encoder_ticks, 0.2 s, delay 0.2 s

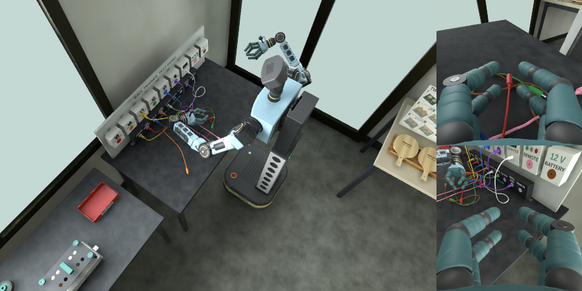R joints -19 39 48 118 105 -84 40, 405 -359 253, 58 70 -42, 77 -64 0, 22, tips 19 -19 131, 19 19 131, -19 19 131, -19 -19 131. L joints 32 22 -26 63 102 -107 -9, 427 104 76, -47 -83 -30, -87 49 0, 23, tips 19 19 131, 19 -19 131, -19 -19 131, -19 19 131. Torso joints 663. Base. Camera -210 946 1731, 24 -39 -89, -82 -57 3
1829,2494,2592,3396,3248,1093,2509,22,19,-19,131,19,19,131,-19,19,131,-19,-19,131,2414,2303,1752,2760,3207,834,1941,23,19,19,131,19,-19,131,-19,-19,131,-19,19,131,663,0,0,2048

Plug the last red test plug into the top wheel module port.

1830,2494,2592,3395,3248,1093,2508,22,19,-19,131,19,19,131,-19,19,131,-19,-19,131,2406,2300,1748,2770,3198,847,1940,23,19,19,131,19,-19,131,-19,-19,131,-19,19,131,663,0,0,2048
